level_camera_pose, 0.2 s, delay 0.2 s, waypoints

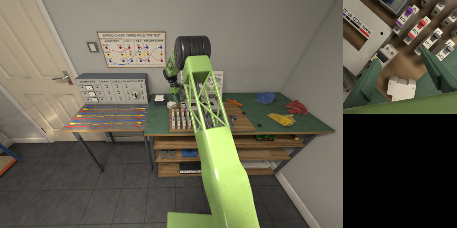R 73 570 896, 34 92 -19, -52 2 -85, 76. Base. Head 3 38. Camera 694, 0 62 78, 100 0 0
R518642474534592481448502415076 B500500500 E500500

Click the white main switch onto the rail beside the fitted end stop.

R503647491527592470426500433076
